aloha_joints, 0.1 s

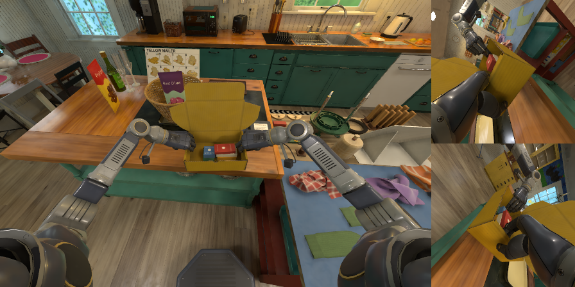R joints 54 56 -77 89 91 -62 -79, 524 -122 156, 39 18 -90, -6 98 17, 4, tips 16 36 124, 23 55 124, 7 56 125, -10 43 56, -22 42 51. L joints 45 50 -66 75 90 -70 -93, 551 122 120, 38 -22 -90, 16 97 -17, 3, tips 10 -36 122, 19 -55 124, 4 -53 127, -13 -53 124, -27 -56 109. Torso joints 679. Base. Head 0 49. Camera 112 0 677, 65 0 -76, 0 -100 0
[0.789, 0.875, -1.160, 1.312, 1.568, -1.216, -1.622, 0.03, 0.010, -0.036, 0.122, 0.019, -0.055, 0.124, 0.004, -0.053, 0.127, -0.013, -0.053, 0.124, -0.027, -0.056, 0.109, 0.951, 0.970, -1.344, 1.553, 1.594, -1.083, -1.372, 0.04, 0.016, 0.036, 0.124, 0.023, 0.055, 0.124, 0.007, 0.056, 0.125, -0.010, 0.043, 0.056, -0.022, 0.042, 0.051, 0.679, 0.000, 0.000, 0.000, 0.000, 0.861]

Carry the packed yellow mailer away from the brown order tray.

[0.683, 0.915, -1.124, 1.138, 1.608, -1.193, -1.715, 0.00, 0.012, -0.065, 0.108, 0.020, -0.040, 0.117, 0.005, -0.039, 0.119, -0.012, -0.046, 0.121, -0.027, -0.056, 0.109, 0.866, 0.976, -1.311, 1.410, 1.626, -1.067, -1.459, 0.00, 0.021, 0.064, 0.112, 0.019, 0.035, 0.114, 0.006, 0.046, 0.120, -0.010, 0.043, 0.056, -0.021, 0.041, 0.052, 0.680, 0.000, 0.000, 0.000, -0.001, 0.861]
